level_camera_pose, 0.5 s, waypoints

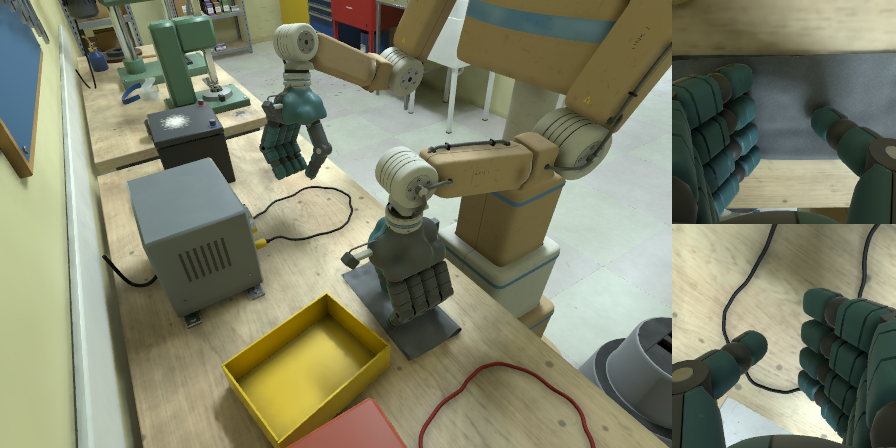R -110 473 810, -5 96 -26, -87 9 49, 30, tips 0 -29 180, 43 26 183, 14 26 183, -14 26 183, -43 26 183. L 90 585 502, 1 100 0, -48 1 88, 50, tips 0 39 180, 43 -37 184, 14 -37 184, -14 -37 184, -43 -37 184. Camera 1514, -3 63 78, 100 6 0
R472618453495596474413509549030t500500500i500500500m500500500r500500500l500500500 L522646376501600500452501588050t500500500i500500500m500500500r500500500l500500500

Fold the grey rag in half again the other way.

R473618453495596474413509549030t500499500 L523647376501600500452501588037t500494500i500509500m500509500r500509500l500509500
